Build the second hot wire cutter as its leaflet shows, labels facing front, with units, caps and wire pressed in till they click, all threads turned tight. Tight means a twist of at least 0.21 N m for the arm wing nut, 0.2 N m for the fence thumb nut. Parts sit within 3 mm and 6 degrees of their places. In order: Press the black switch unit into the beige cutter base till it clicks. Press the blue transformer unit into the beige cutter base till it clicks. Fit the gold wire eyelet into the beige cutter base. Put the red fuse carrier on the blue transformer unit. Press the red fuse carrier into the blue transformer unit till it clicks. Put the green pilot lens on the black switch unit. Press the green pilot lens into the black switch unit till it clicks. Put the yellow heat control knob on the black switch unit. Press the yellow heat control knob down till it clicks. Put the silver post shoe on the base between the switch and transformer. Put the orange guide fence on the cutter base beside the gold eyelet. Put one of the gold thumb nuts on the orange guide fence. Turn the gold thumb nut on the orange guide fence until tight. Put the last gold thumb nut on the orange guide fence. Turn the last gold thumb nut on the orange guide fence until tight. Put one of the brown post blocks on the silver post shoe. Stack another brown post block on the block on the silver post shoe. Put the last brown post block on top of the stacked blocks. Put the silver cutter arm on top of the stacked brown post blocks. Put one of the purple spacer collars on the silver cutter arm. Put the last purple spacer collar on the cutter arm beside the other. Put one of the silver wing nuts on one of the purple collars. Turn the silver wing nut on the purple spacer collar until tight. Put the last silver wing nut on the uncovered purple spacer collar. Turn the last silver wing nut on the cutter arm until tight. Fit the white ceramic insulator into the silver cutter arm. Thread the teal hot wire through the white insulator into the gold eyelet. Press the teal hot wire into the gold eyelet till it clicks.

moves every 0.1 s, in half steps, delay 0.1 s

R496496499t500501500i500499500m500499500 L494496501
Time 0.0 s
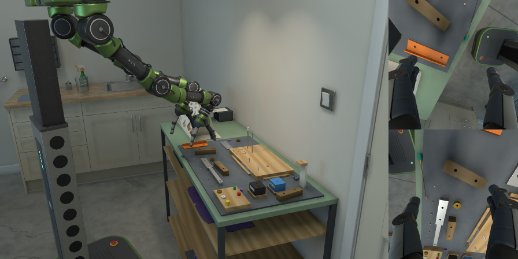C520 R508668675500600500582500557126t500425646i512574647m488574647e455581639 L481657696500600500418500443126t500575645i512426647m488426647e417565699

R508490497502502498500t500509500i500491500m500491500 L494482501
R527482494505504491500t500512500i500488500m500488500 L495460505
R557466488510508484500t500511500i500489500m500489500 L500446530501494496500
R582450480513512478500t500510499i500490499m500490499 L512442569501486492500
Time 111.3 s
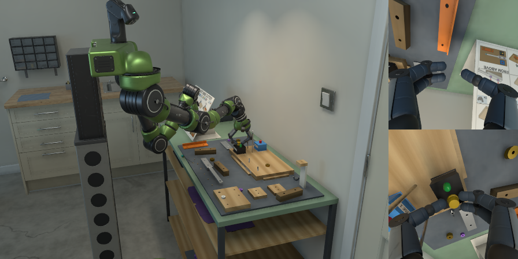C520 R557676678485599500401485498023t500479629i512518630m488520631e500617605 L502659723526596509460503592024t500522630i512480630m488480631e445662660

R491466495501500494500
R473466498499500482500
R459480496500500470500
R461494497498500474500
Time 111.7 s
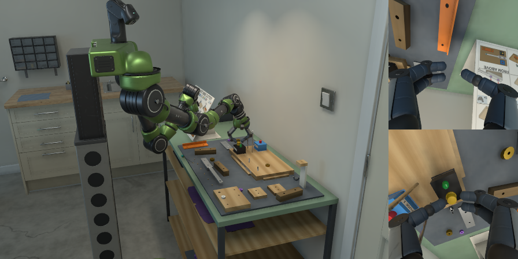C520 R556672678488599500401488499024t500479629i512520630m488520631e498620604 L502659723526596509460502592024t500522630i512480630m488480631e445662660

R477504497
R493510497
R500516498
R499518496
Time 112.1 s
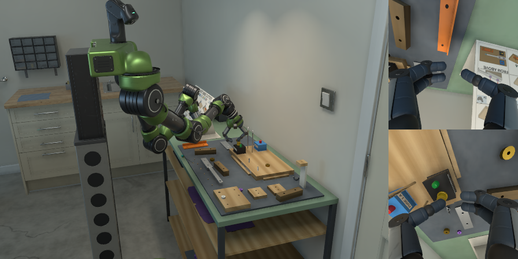C520 R552672678500600500400500499024t500479629i512520630m488520631e492627603 L502659723526596509460503592024t500522630i512480630m488480631e445662660

R497518496
R495522497500500500500t500499502
R495522497t500498503
Rt500497504
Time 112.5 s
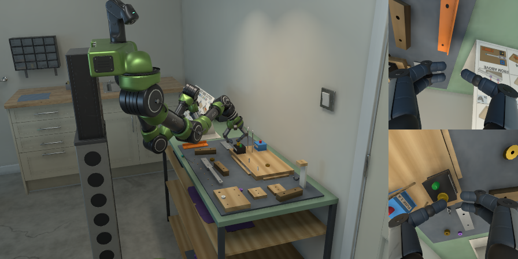C520 R552673678501600500400501499022t500481627i512520630m488520631e492627603 L502659723526596509460502592024t500522630i512480630m488480631e445662660

hold
Rt500496505
Rt500495505
Rt500494506
Rt500494506
Rt500493506
Rt500493506
R495508497t500493506
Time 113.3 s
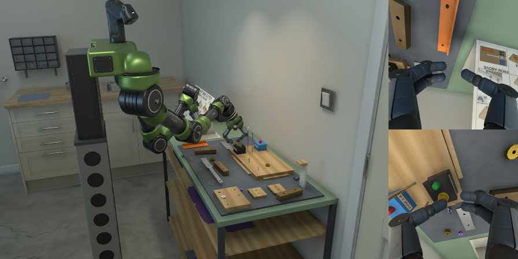C520 R552673678502600500400502499022t500481628i512520630m488520631e492627603 L502659723526596509460502592024t500522630i512480630m488480631e445662660

R495494497t500492507
R495470497
R499448494t500493505
R506438471t500498501
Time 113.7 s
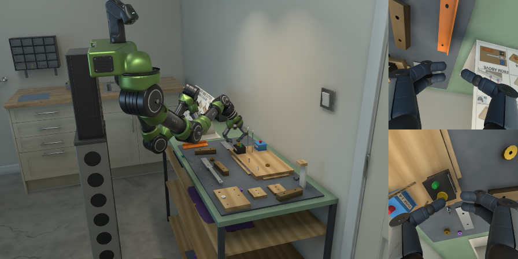C520 R552671678501600500400501499027t500476633i512520630m488520631e491627603 L502659723526596509460503592024t500522630i512480630m488480631e445662660

R512444442t500504496
R520476410t500505495
R527502391t500504496
R531522380t500502498
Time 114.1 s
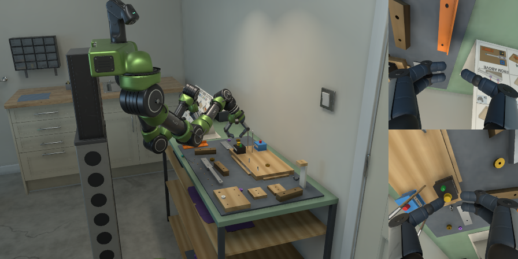C520 R554663670501600500400501499026t500477631i512520630m488520631e492631599 L502659723526596509460503592024t500522630i512480630m488480631e445662660

R533528378
R531532378
R530536387
R521546418
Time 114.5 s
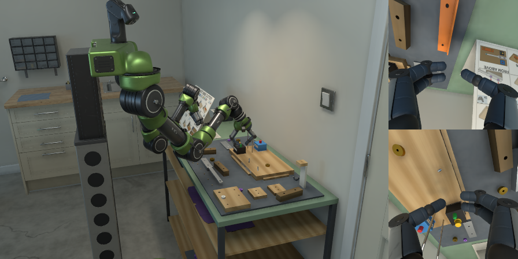C520 R560667649500600500400500499025t500479630i512520630m488520631e492643585 L502659723526596509460503592024t500522630i512480630m488480631e445662660

R510550454
R502538484
R499520494
hold
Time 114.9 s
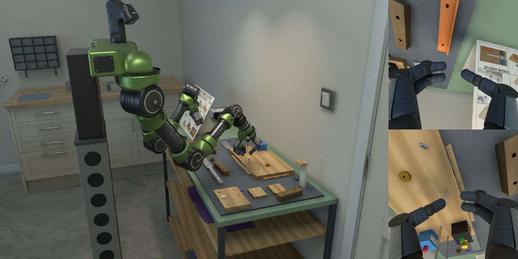C520 R562675639500600500400500499025t500479630i512520630m488520631e491648578 L502659723526596509460502592024t500522630i512480630m488480631e445662660

hold
hold
R500496498 L499496496
R498490498e502490502 L499490496e502492502
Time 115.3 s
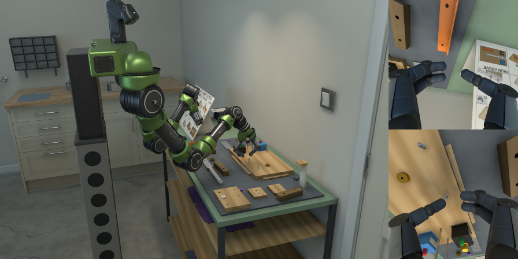C520 R562676639500600500400500499025t500479630i512520630m488520631e490648577 L502659723526596509460502592024t500522630i512480630m488480631e445662660

R498476498e502478502 L498476498e502478502
R498460498e502462502 L498460498e502462502
R498446498e502450502 L498444498e505450503
R498436498e505444503 L497436496e507444505
